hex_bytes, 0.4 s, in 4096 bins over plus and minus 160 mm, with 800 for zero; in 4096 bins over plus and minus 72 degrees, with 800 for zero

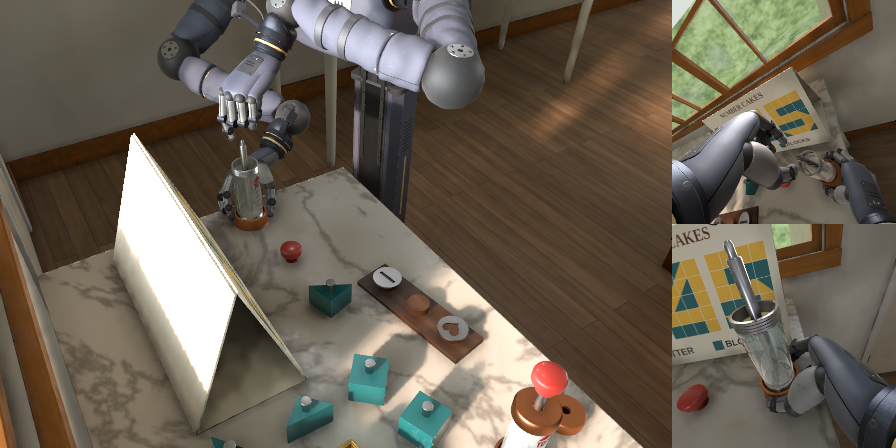R -169 769 933, 10 67 -74, -98 -5 -18, 59, tips 15 10 125, 24 84 125, 7 84 125, -10 42 56, -22 42 51. L -166 570 925, -5 100 -5, 63 7 77, 21, tips 15 -22 124, 15 -72 125, 6 -43 74, -10 -40 66, -21 -39 59. Base. Camera 787, 0 65 76, 100 0 0

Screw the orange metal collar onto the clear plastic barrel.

80080080080080080089B8008008008008008008008008008008008008008008008007FB7D5800800800C737FF80E8008067F4804800800800800800800800800800800800800
